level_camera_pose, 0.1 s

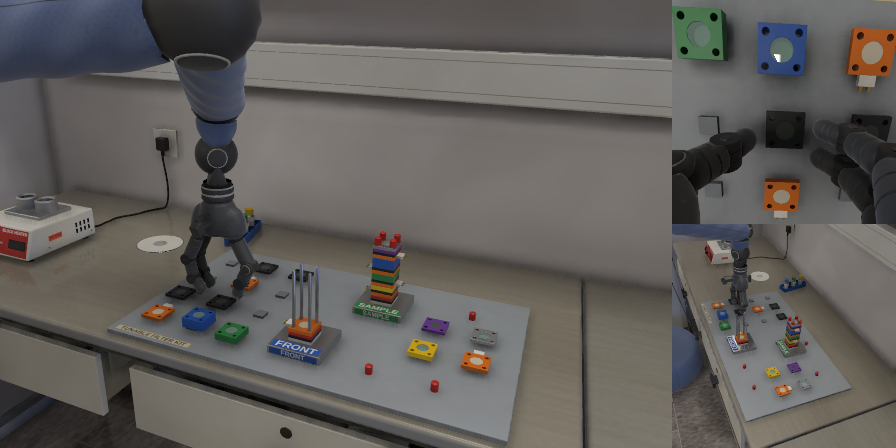R -215 494 985, -1 100 0, -92 -1 40, 53, tips 0 -38 176, 15 37 178, -15 37 178. Base. Camera 552, 1 34 94, 100 -2 0
R446623496499600500408499540053t500500500i500500500m500500500 B500500500

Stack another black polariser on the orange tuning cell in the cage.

R446628496499600500408499540052t500501500
